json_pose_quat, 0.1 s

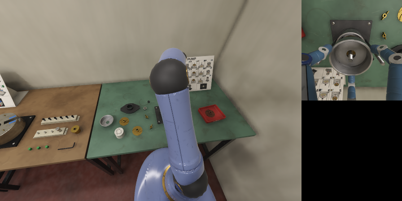R 513 -73 1075, 0 0 -100, 50 86 0, 90, tips 0 -54 147, 45 25 147, -46 26 147. Base. Head -9 49. Camera 18 139 1616, 65 -10 -75, -15 -99 0
{"arm": {"position": [0.513, -0.073, 1.075], "rotation": [0.001, 0.260, 0.966, 0.002], "gripper": 0.090, "thumb": [0.000, -0.054, 0.147], "index": [0.045, 0.025, 0.147], "middle": [-0.046, 0.026, 0.147]}, "base": [0.000, 0.000, 0.000], "head": [-0.149, 0.851]}

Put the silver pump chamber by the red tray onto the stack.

{"arm": {"position": [0.513, -0.073, 1.057], "rotation": [0.002, 0.261, 0.965, 0.001], "gripper": 0.075, "thumb": [0.000, -0.042, 0.146], "index": [0.026, 0.015, 0.144], "middle": [-0.027, 0.014, 0.144]}}
